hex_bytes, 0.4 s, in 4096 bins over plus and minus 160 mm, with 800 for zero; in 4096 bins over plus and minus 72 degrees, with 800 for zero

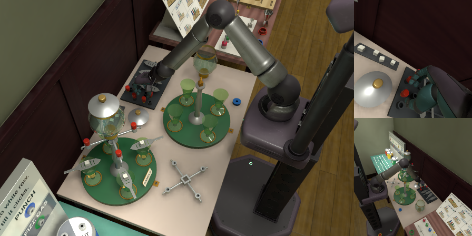R -132 1256 1051, 0 100 0, -89 1 45, 34, tips 15 22 124, 23 71 126, 6 72 125, -10 40 66, -22 39 59. Base. Camera 1335, 2 81 59, 100 -2 0

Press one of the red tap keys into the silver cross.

80F7F687E800800800BDA80183C8048007BD7F97F67C77FA800800800800800800800800800
